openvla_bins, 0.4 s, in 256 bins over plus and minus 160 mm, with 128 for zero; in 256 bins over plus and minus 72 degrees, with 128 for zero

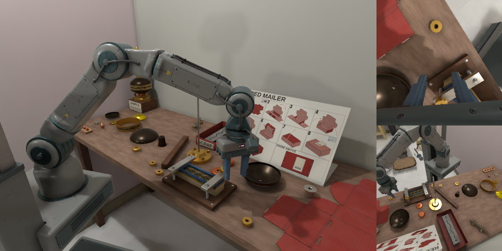R 139 143 696, 2 92 40, -96 13 -25, 43. Base. Camera 528, -3 -92 -40

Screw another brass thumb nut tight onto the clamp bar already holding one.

140 153 93 127 55 96 99 128 128 128
